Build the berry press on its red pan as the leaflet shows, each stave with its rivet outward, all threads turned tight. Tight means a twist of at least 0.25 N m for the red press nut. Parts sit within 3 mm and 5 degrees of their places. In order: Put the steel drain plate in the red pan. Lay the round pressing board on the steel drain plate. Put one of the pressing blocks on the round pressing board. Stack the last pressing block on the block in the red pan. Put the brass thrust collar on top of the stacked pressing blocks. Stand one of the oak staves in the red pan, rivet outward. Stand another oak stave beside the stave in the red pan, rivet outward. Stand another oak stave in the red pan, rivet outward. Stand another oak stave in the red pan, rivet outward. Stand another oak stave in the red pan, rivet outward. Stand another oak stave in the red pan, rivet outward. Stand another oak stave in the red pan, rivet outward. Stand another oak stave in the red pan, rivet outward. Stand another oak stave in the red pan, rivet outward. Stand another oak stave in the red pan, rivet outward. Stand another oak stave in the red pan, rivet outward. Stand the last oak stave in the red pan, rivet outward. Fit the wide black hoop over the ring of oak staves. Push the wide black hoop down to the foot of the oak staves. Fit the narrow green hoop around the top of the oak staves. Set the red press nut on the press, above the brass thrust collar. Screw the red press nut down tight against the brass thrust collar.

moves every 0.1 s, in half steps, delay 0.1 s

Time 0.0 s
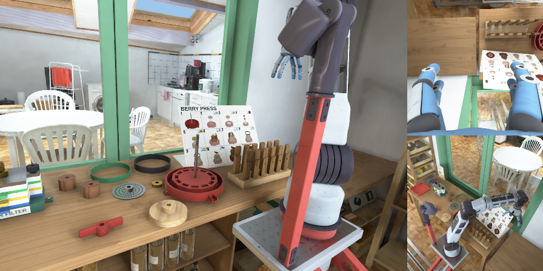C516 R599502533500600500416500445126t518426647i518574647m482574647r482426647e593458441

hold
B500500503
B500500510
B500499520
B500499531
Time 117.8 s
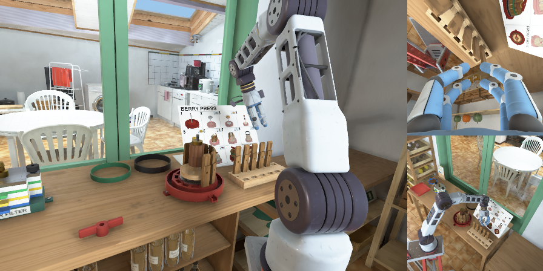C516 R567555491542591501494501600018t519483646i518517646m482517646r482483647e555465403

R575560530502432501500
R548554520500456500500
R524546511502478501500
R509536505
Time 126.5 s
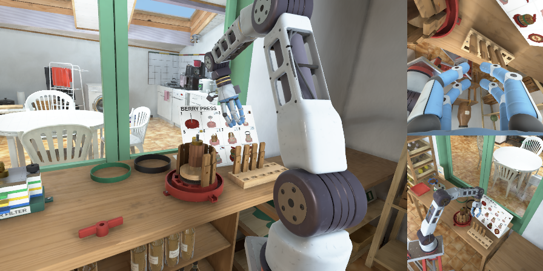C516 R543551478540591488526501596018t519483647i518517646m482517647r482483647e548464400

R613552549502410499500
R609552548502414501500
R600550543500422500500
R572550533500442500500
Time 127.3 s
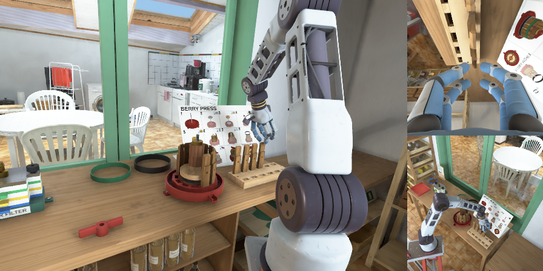C516 R574570493535591523446500584018t519483647i518517646m482517647r482483647e559463399

R500512500
hold
hold
hold
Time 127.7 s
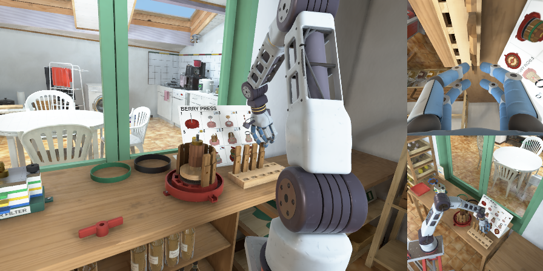C516 R574572493535591523446500584018t519483647i518517646m482517647r482483647e559463400

R500502500t500502500i500499500m500498500r500502500
Rt500505500i500495500m500495500r500506500
Rt500505500m500495500
Rt500505500i500495500m500495500r500506500
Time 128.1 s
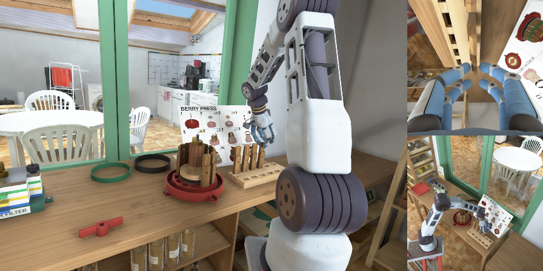C516 R574572493535591523446500584010t519487647i518514646m482513647r482487647e559464400

Rt500505500i500495500m500495500r500506500
Rt500505500i500495500m500495500r500506500
Rt500500499i500500499m500495500r500506500
Rt500502499i500497499m500499499r500502499
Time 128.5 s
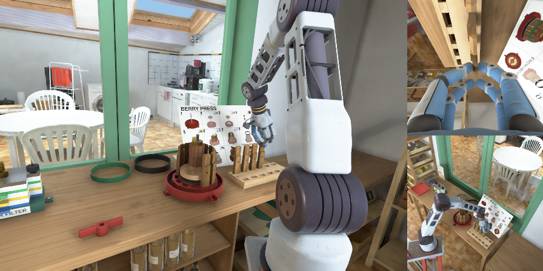C516 R574572493535591523446500584006t519490647i518512647m482508647r482493647e559464400

Rt500507497i500490496m500493496r500508496
R500498500t500512495i500484493m500486493r500514492
R500484500t500514494i500480491m500483492r500517491
R498464501
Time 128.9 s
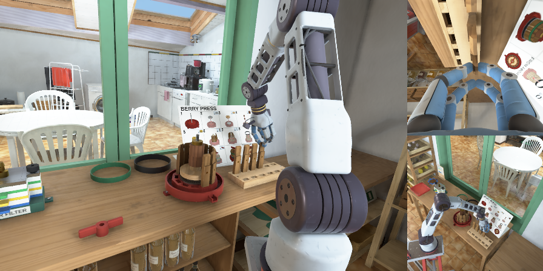C516 R574571493535591523446500584003t519491646i518511647m482506646r482495646e559463400

R493448508500502500500m500484492
R484444518500506500500
R464462523500514500500
R441484516500526500500
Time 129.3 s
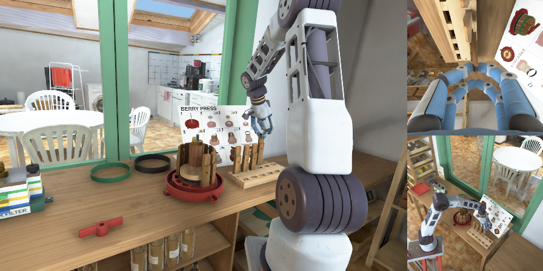C516 R571561496536591521450500586003t519491646i518511647m482506645r482495646e558463398

R421500485500542500500
R406500452500556500500
R395500432500566500500
R386500432500570500500
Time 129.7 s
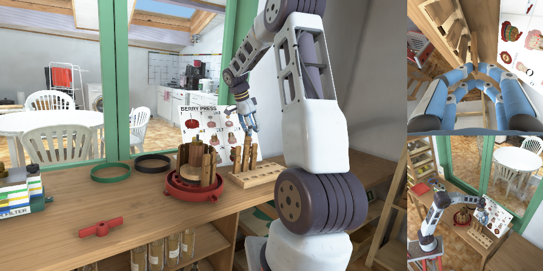C516 R555561490541591510477500597003t519491646i518511647m482506645r482495646e552464401

R379500442500572500500
R372500453500572500500
R368502466499570502500
R365502476499570502500
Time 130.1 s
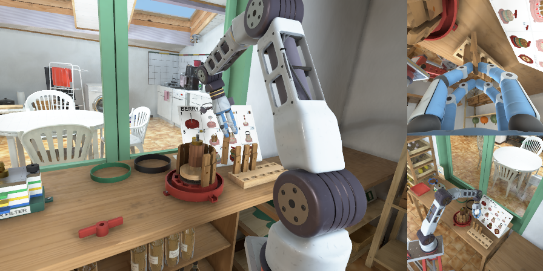C516 R527561477540591487532499595003t519491646i518511647m482506645r482495646e539470406

R366502482499570502500
R366502482499570502500
R369502472499570502500
R372502459499570502500
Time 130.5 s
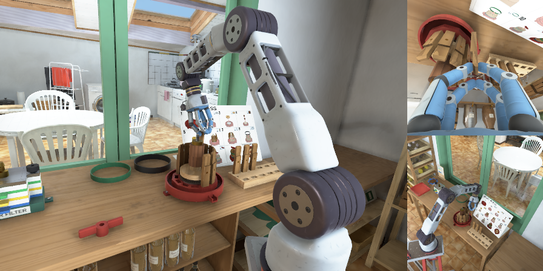C516 R499561472529591470573499568003t519491646i518511647m482506645r482495646e527478413

R384500439499570502500
R402500420499570502500
R440504399499568502500
R477504393499560502500
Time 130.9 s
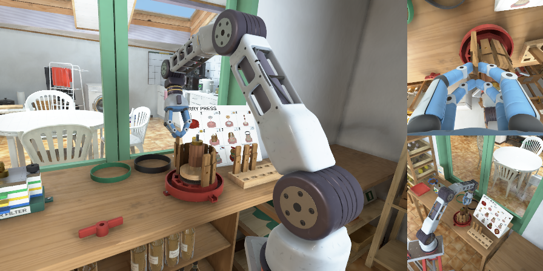C516 R479562456512591460596499527003t519491646i518511647m482506645r482495646e524476408

R507502417499542502500
R516502451499524502500
R515502477499512502500
R507500490
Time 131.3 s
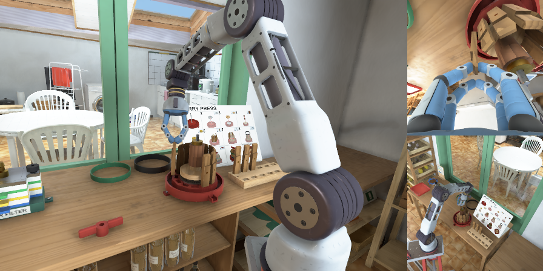C516 R481562444502591458600500506003t519491646i518511647m482506645r482495646e530469399

R503500497
hold
hold
R500500500
hold
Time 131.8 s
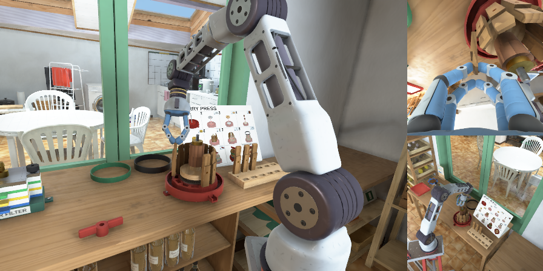C516 R481562444502591458600500506003t519491646i518511647m482506645r482495646e530468399

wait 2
R509500498502498499500
R517500499
R515502498
R506510502
R500518500
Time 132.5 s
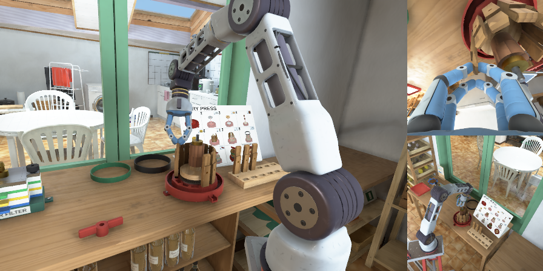C516 R484562443503591459600500506003t519491646i518511647m482506645r482495646e531468398

R500524500
R500518500
R500508500
R500502500502500501500
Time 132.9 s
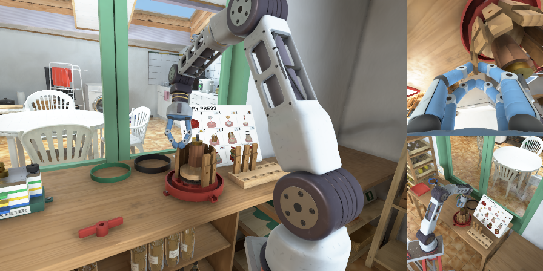C516 R484566443503591459600500507003t519491646i518511647m482506645r482495646e531468399

hold
hold
R500508500t500510496i500485494m500488495r500512494
R500518500t500503498i500495498m500496498r500504498
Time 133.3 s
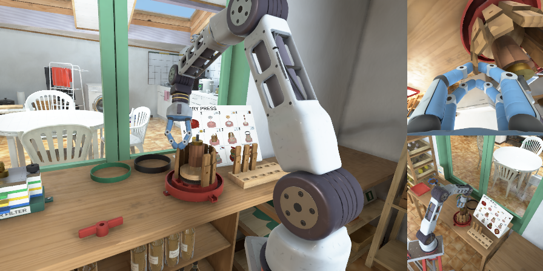C516 R484567443503591459600500507003t519491647i518511647m482506645r482495646e531468399

R500518500t500499500i500501500m500501500r500499500
R500512500
Ri500501500m500501500
R498504499t500499500r500499500
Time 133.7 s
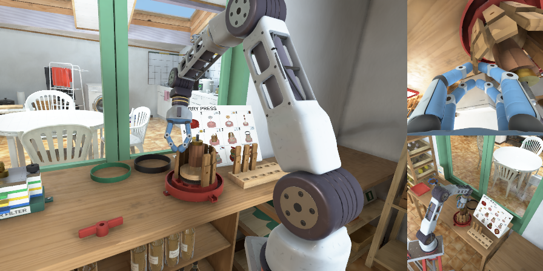C516 R484570443503591459600500507007t519489647i518512647m482508646r482493646e530469400

Rt500497500i500503500m500502500r500497500
R498498499500498500500t500493500i500507500m500507500r500491500
R502482501500492500500i500507499m500508500r500491500
R507460504500482500500t500497500i500507500
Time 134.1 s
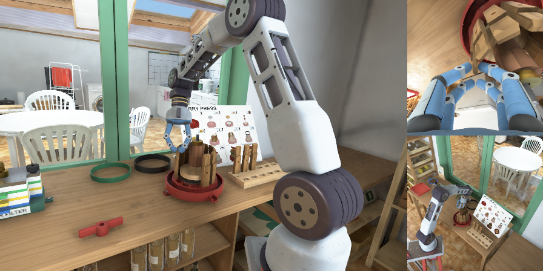C516 R483569443503591459600500508014t519484647i518515647m482512646r482489646e530469400

R524430511500462500500i500505500
R543410523498440499500i500502500
R576416539498426499500i500498500
R600440552498420499500i500496500
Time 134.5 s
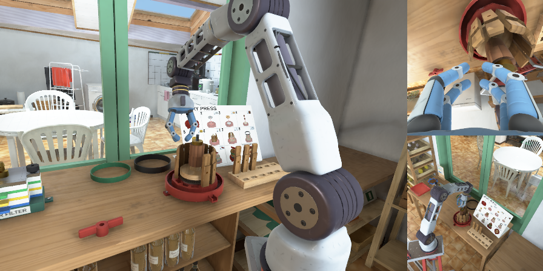C516 R490555447516591462592500538021t519483647i518521646m482516646r482484646e532467397

R617462557500418500500i500497500
R620478560501418498500
R624492561499418498500
R621506562499418498500
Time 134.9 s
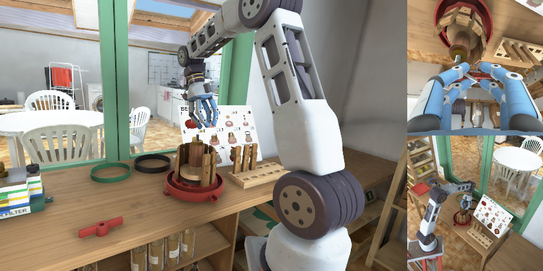C516 R514547459533591477557500582018t519483647i518517646m482516646r482484646e540464395

R621522562501418498500
R620532562502418499500
R615546562501420498500
R614554560501422498500
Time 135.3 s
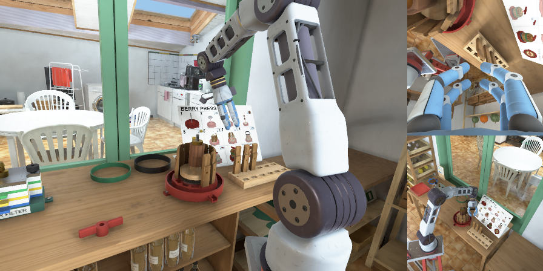C516 R539552472541591498504500600018t519483647i518517646m482516646r482484646e548461392

R608558558501424498500
R601554552502428501500
R576554541502446501500
R551550525502466501500
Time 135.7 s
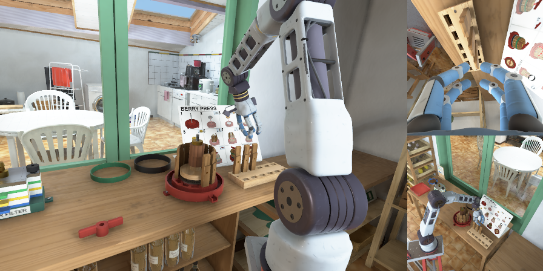C516 R560563484537591518455500589018t519483647i518517646m482516646r482484646e555460392

R521546512502482501500
R507538504
R500524500
R500512500
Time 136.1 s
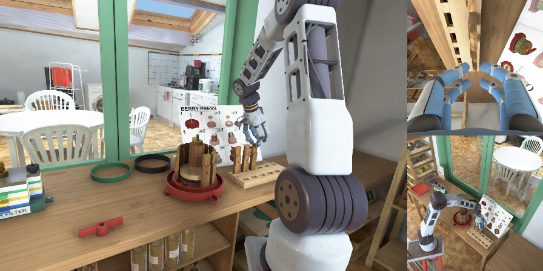C516 R564571487535591523445500584018t519483647i518517646m482516646r482484646e556461395

R500504500
hold
hold
R500502500t500502499i500499500r500501500
Rt500506499i500496500m500496500r500504500
